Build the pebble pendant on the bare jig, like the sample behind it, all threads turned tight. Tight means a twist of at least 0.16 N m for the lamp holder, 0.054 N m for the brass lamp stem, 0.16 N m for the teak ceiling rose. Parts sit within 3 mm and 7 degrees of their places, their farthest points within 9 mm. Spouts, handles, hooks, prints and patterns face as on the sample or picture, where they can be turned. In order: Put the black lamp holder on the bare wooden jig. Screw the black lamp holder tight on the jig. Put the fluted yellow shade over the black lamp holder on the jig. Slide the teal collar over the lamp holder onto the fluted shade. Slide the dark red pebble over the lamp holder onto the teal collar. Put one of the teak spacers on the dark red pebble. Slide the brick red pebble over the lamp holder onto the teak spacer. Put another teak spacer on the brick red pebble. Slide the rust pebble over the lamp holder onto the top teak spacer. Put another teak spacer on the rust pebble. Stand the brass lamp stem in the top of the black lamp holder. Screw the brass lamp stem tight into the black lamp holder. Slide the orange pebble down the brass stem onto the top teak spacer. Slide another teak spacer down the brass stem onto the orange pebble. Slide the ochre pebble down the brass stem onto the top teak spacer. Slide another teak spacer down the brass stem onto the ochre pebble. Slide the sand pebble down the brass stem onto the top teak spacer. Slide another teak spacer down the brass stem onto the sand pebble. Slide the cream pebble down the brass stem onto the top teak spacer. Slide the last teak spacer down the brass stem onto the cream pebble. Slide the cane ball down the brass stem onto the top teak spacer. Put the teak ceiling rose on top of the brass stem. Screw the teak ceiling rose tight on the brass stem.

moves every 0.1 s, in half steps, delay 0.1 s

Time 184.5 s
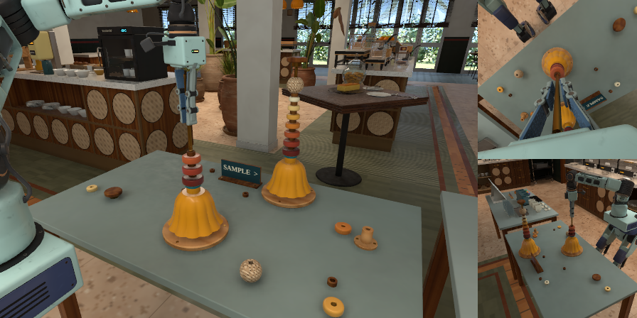C522 R469551436500600500435500576017e385496417

R500500500500446500500
R500500500500420500500
R498500500500402500500e499462476
R500500500500392500500
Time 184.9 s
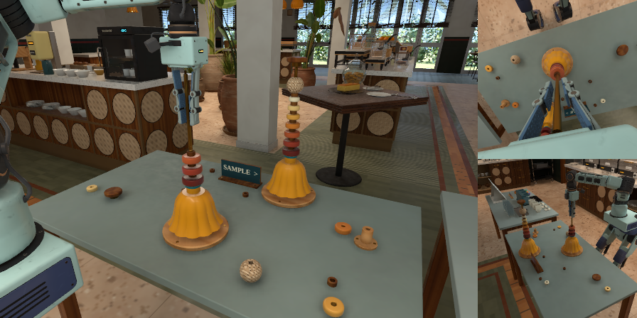C522 R469551437500600500405500531023e385490413

R500500500500392500500
R500498500500390500500e506458467
R500498500500390500500
R500500500500392500500
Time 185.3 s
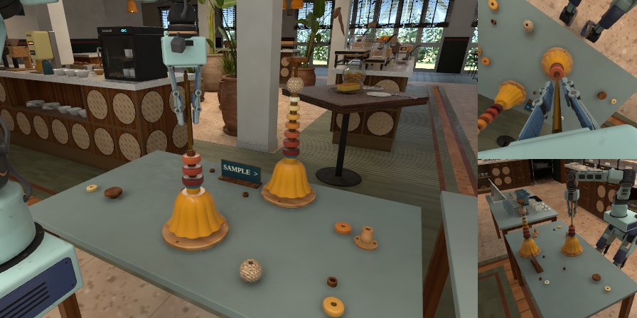C522 R469551437499600499412499452023e387481406

R502500500502392500500e514458464
R500500500502390500500
R500500500500390500500
R500498498500390500500e524462461
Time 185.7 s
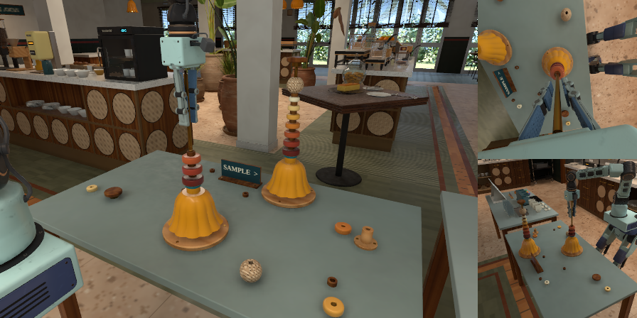C522 R469551437499600499475499403023e391471398

R500500500500390500500
R500500500500392500500
R502500500500392500500e528468463
R502498500500390500500
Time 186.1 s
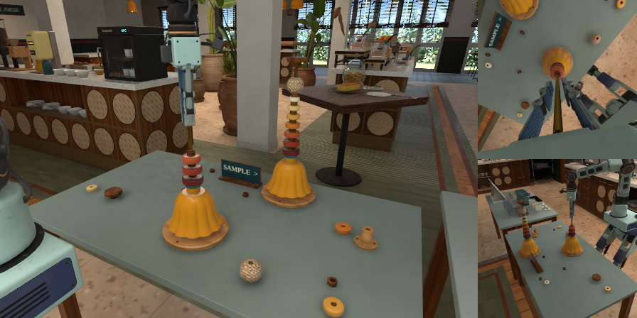C522 R469551436500600499553499415023e397464390

R498500500500390500500
R500500500500392500500e527480469
R500500500500392500500
R500500500500390500500
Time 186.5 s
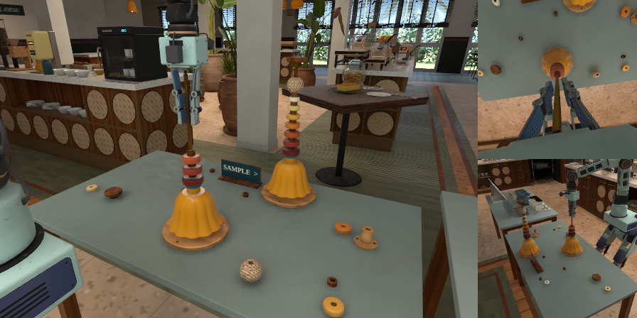C522 R469551437500600499598500481023e403459383

R500498500500390500500e523486475
R500500500500390500500
R498500500500392500500
R500500500500392502500e518494484
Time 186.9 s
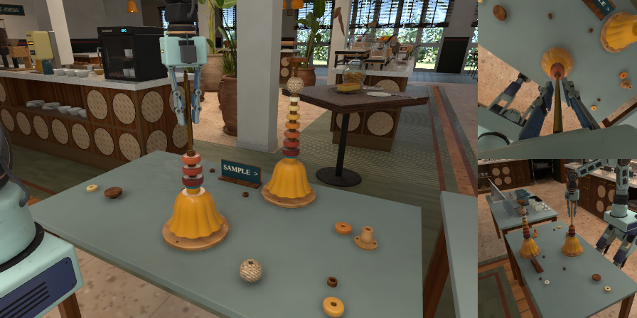C522 R468551437500600499581501559023e409456377

R502500500500392500500
R500500502500392500500
R500500498500390500500
R500500498500402500500
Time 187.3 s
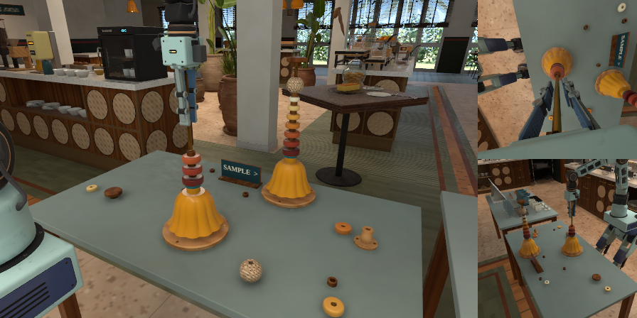C522 R469551437500600499513501599023e412455374

R500500500500420500476e506498495
R500500500500450500500
hold
R500500500
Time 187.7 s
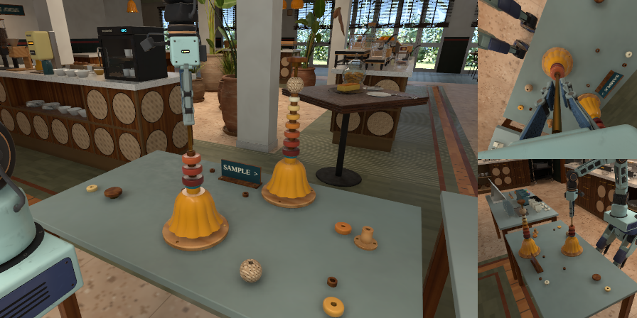C522 R468551436500600499474501597009e413455374

R500500500500500500500
hold
R500500500500502500500
R500500500500524500500
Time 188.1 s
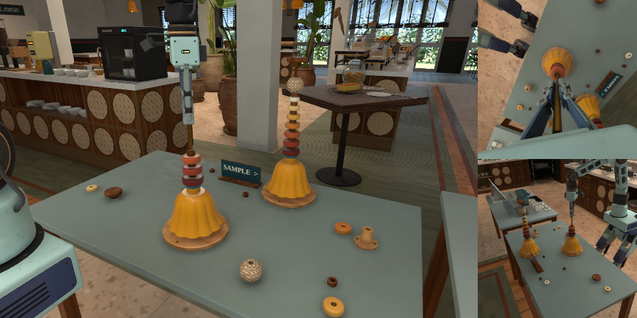C522 R468551436500600499475501597008e413455374

R500500500500554500500
R500500500500580500500
R500500500500598500500e485504514
R500500500500608500500
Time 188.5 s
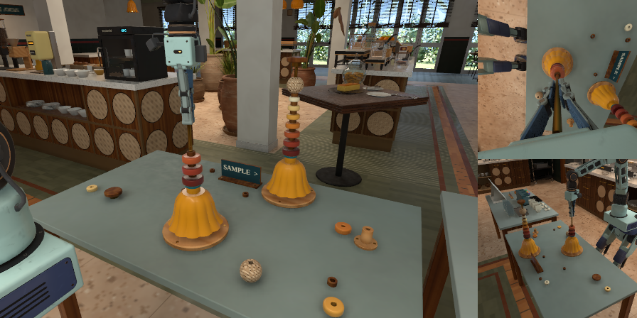C522 R469551436500600499529501596008e411455375

R500500500500608500500
R500500500500610500500e480508516
R500500500500610500500
R500500500500608500500
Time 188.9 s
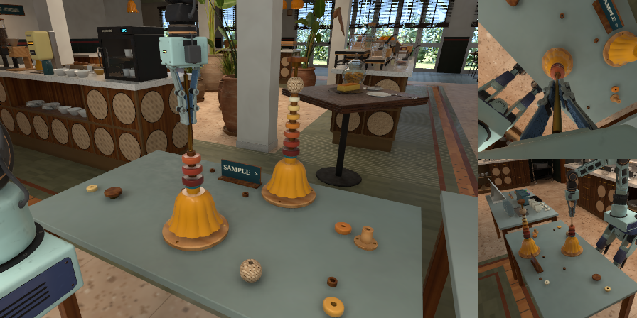C522 R469551437500600499589501545008e408457379

R500500500500610500500e476512523
R500500500500610500500
R500500500500610500500e471516529
R500500500500608500500
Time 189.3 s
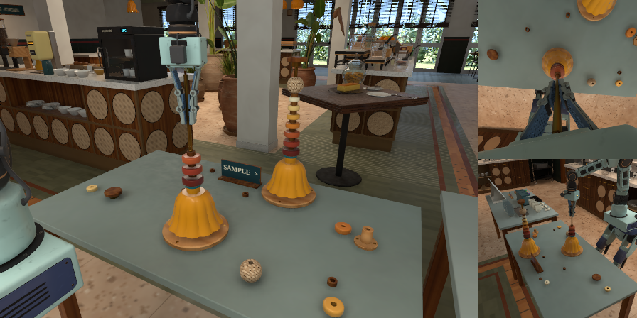C522 R469551437500600500597500475008e404459382

R498500500498608500500
R500500500498608500500e468526536
R500500500500608500500
R498500500500610500500e466534540
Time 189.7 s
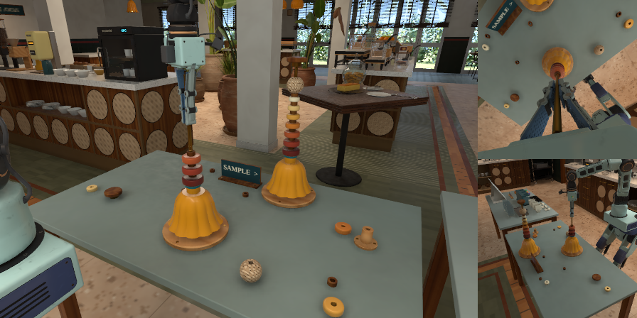C522 R469551437499600500539500408008e396465391

R498500500500610500500
R500500500498610500500
R500500500498608500500e474540541
R498500500498608500500
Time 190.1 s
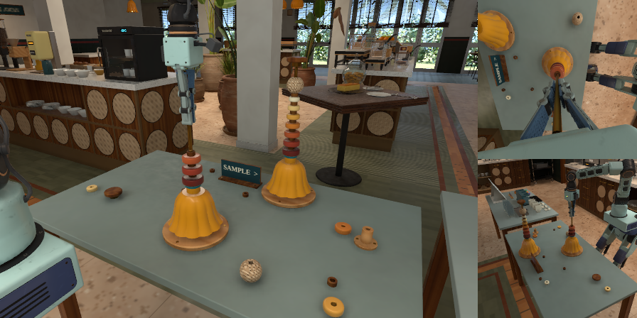C522 R469551436499600500459499409008e390473400

R498500500498608498500e478546541
R500500500500608500500
R500500500500608500500e486546538
R500500500500608500500
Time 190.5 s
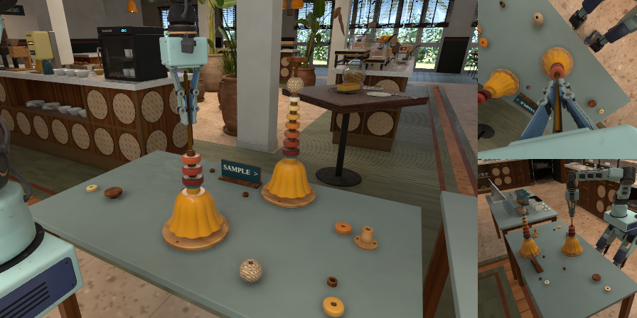C522 R469551436499600500406499467008e386482408

R498500500500610500500
R500500500500608500500e493548531
R500500500498606500500
R500500500498598500500
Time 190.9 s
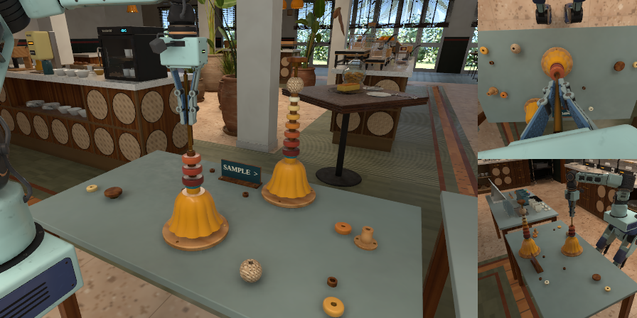C522 R469551436499600500411500546008e385492415

R500500500500580500500
R500500500500550498500
Re499514508
hold
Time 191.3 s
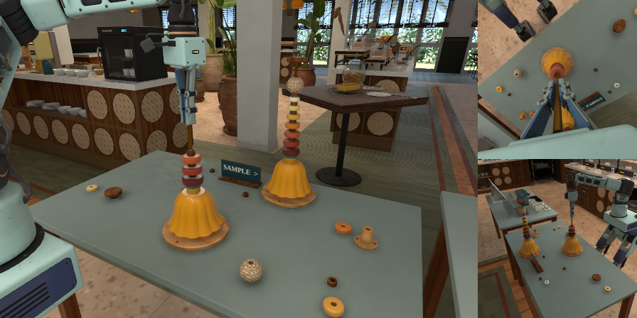C522 R469551436500600500436500577008e385497417

hold
R500500500500500500510
R500500500500500500508
hold
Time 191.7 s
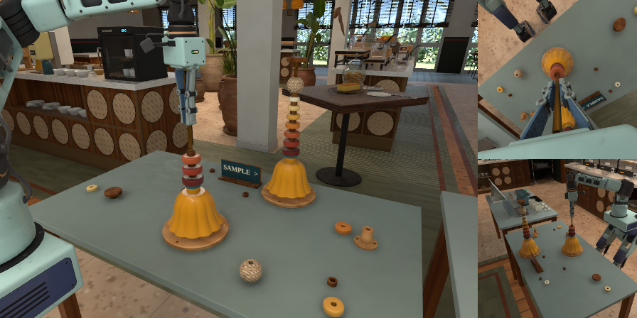C522 R469551436500600500436500577016e385497417

hold
R500500500500498500507
R500500500500476500500
R500500500500448500500
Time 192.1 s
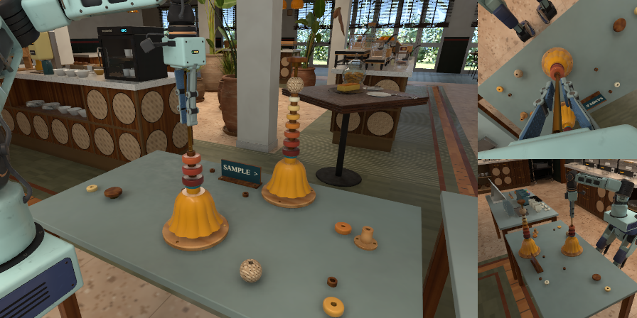C522 R469551437500600500430500572023e385496417

R500500500500420500500
R500500500500400500500e502464478
R500500500500392500500
R500500500500390500500
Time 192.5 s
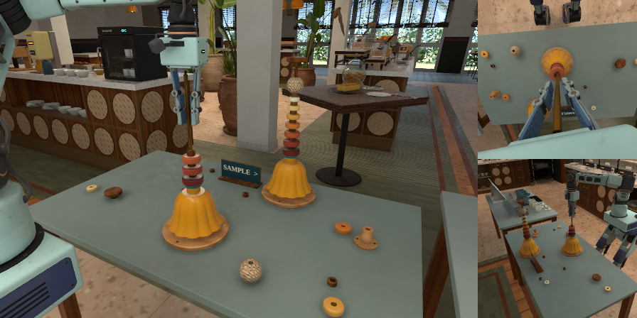C522 R469551437499600500401500512023e385488412

R500498500500390500500e506454467
R500498500500390500500
R500500500500392500500
R500500500500392500500e514460464
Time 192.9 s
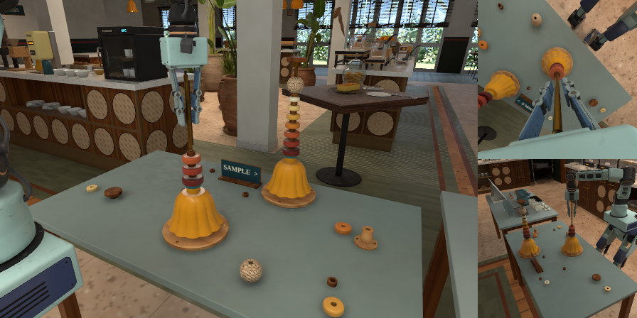C522 R469551437499600499423499436023e388478404

R500500500500390500500
R500500500502392500500
R500498500502390500500e522460459
R500498500500392500500
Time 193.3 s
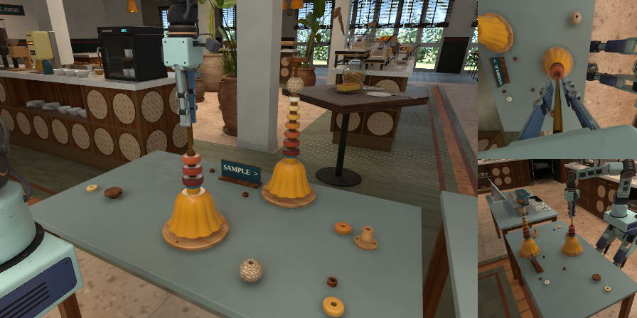C522 R469551436499600500495500400023e392469396

R500500502500390500500
R502500498500392500500e528470463
R500500498500394500500
R498500500500390500500
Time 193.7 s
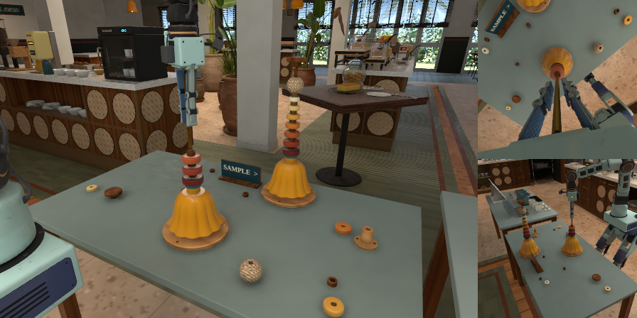C522 R469551436500600499569500428023e399462388

R500498500500390500500e529478469
R502498500500390500500
R500500502500392500500
R500500500500392500500e523488475
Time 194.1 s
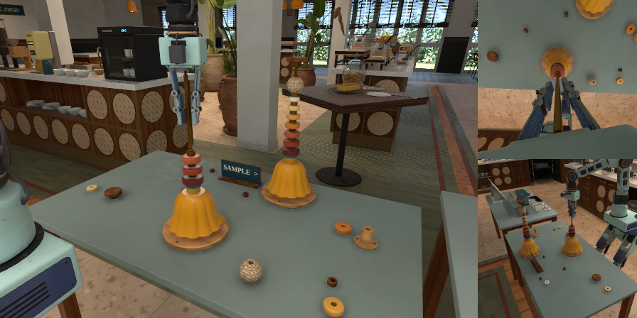C522 R469551437500600499600500501023e405458381

R500500498500392500500
R498500500500392500500
R500500500500392500500e518492484
R500500500500388500500
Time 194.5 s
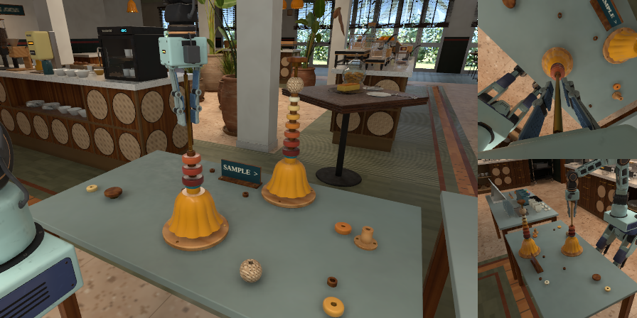C522 R469551436500600499568501574023e410456377

R500500500500390502500
R502500500500394502500
R500500500500404500500e509498493
R500500500500422500476
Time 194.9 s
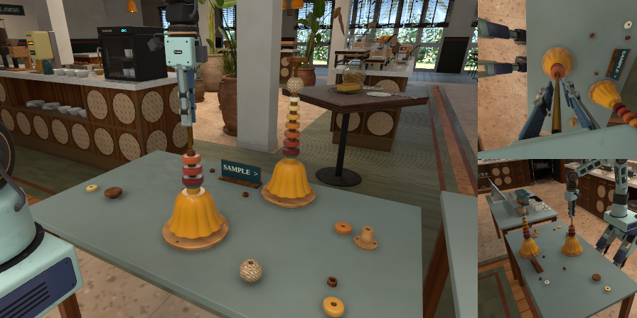C522 R469551437499600499496501600023e413455374

R498500500500452500500
R502500500500480500500
hold
R500500500
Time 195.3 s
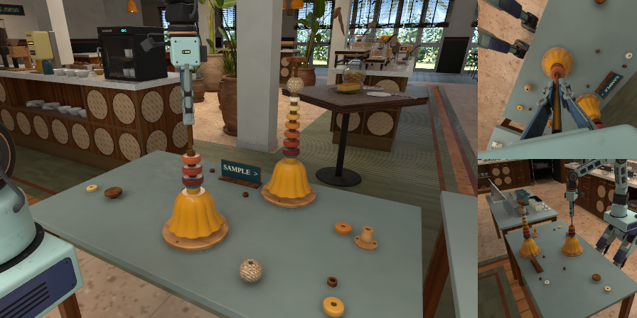C522 R469551437499600499474501597009e414455374

hold
R500500500500502500500
R500500500500524500500
R500500500500554500500
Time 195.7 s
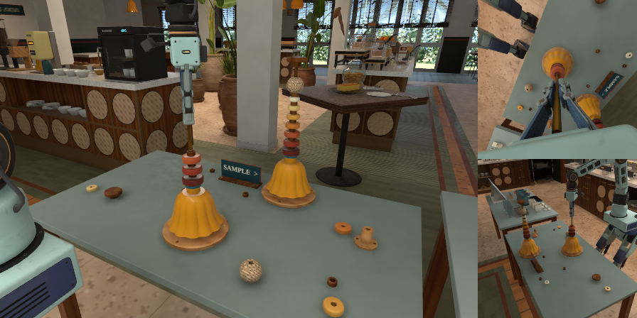C522 R469551436499600499481501598008e413455374

R500500500500580500500
R500500500500598500500e483504512
R500500500500608500500
R500500500500610498500
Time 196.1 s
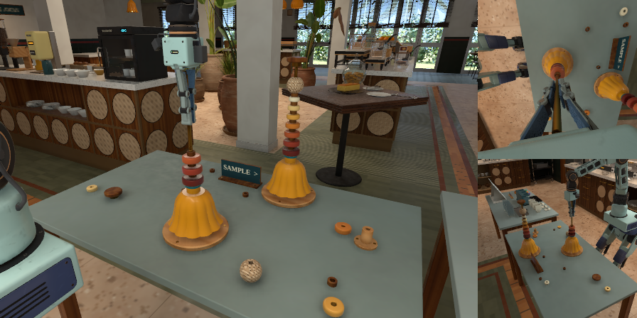C522 R469551436499600499547501588008e411456376

R500500500500612498500e479506514
R500500500500610500500
R500500500500608500500e476510521
R500500500500610500500
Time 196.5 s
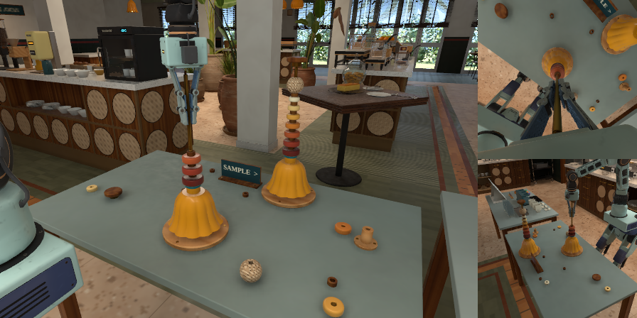C522 R469551436499600499597501524008e406457380

R500500500500608500500
R500500500500610500500e473516527
R500500500500610500500
R500500500498610500500e468524536
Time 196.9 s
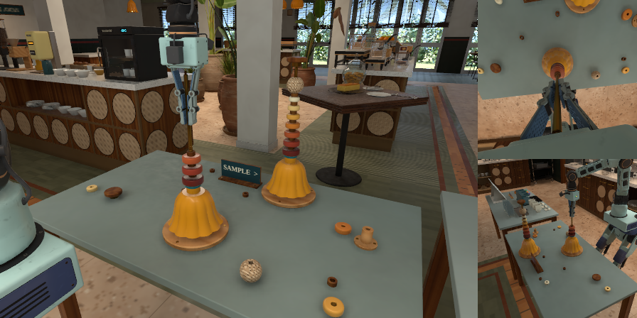C522 R469551436500600500584500445008e401461385

R500500500500608500500
R500500500500610500500e468530538
R500500500500608500500
R498500500498610500500
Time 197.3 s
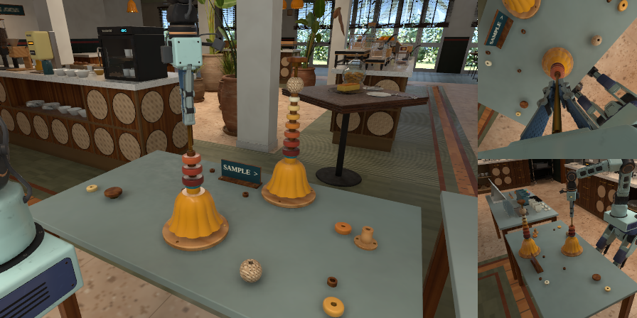C522 R469551436499600500518500402008e394467393

R500500500498610500500e471538544
R500500500500610500500
R500500500500610498500
R500500500498608498500e478548541
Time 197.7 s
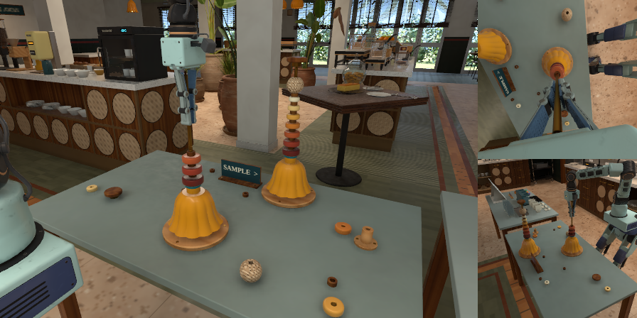C522 R469551436500600500440500420008e389475401

R500500500498610500500
R500500500500610500500e486548538
R500500500500610500500
R500500500500608500500
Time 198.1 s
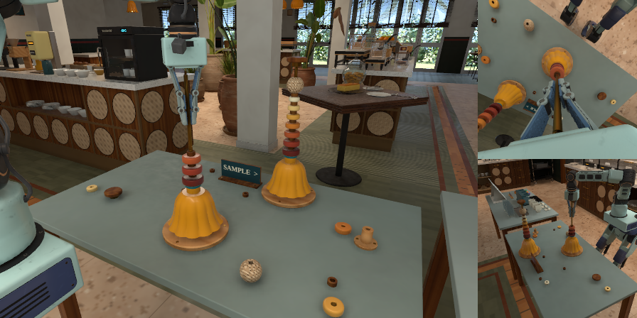C522 R469551436500600500401500490008e386485410

R500500500500596500500e493542529
R500500500500582500500
R500500500498568500500
R500500500498560500500
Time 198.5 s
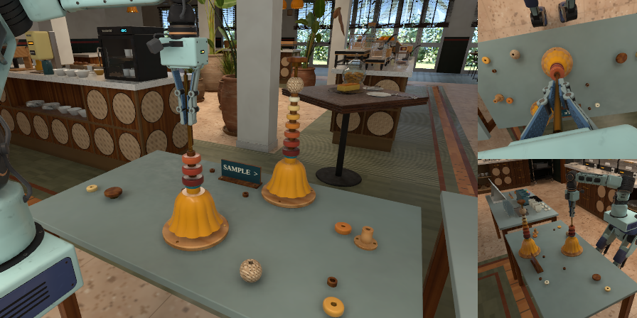C522 R469551436499600500413500550008e385492415

R500500500500548500500
R500500500500536500500e497520510
R500500500500526500500
R500500500500516500500
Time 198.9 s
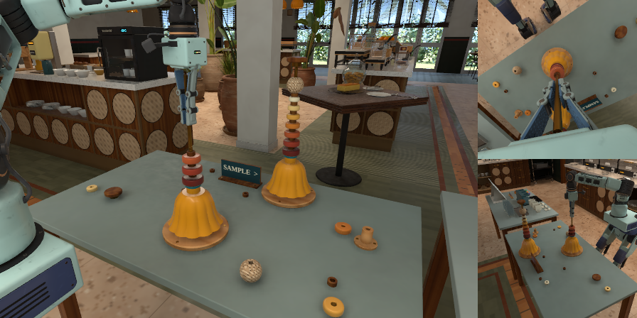C522 R469551437499600500431500573008e385496417

R500500500500510500500
R500500500500506500500
R500500500500504500500
hold
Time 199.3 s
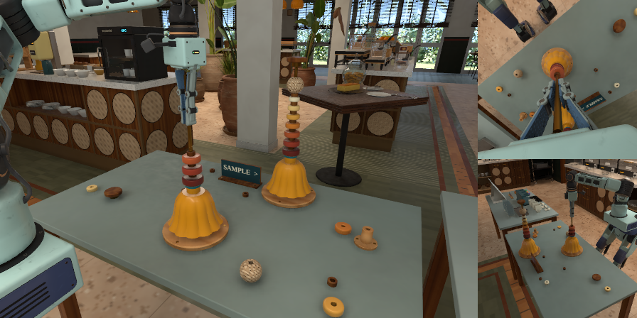C522 R469551436499600500435500576008e385496417

hold
R500500500500500498531
hold
hold
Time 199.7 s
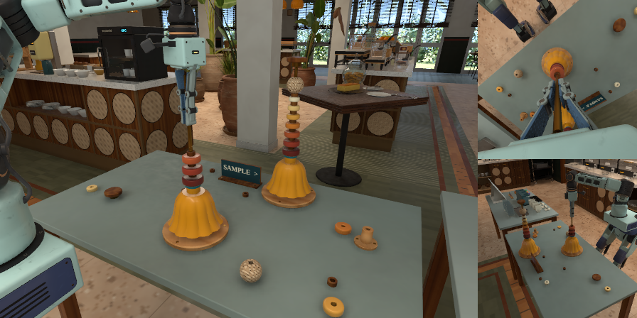C522 R469551436500600500435500576014e385497417

hold
hold
hold
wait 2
R504490504498496502500
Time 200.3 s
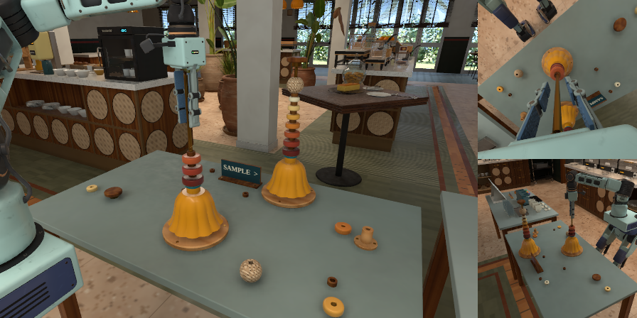C522 R469551436500600500435500576039e385497417

R513478507498488502500
R533470508496470502500
R547470509496454504500
R561480509494442505500
